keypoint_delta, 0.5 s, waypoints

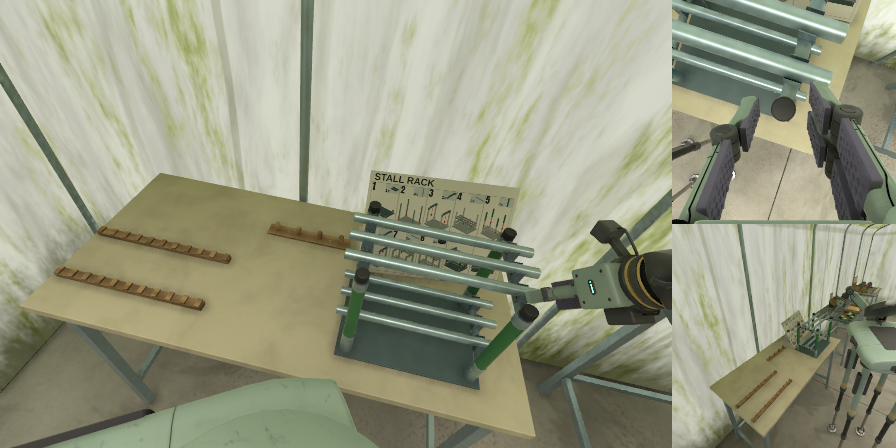R 385 420 296, -5 89 46, 99 0 10, 40. Base. Camera 781, 6 70 72, 100 -9 0

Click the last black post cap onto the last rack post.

R498468501438502493566500507 B500500500
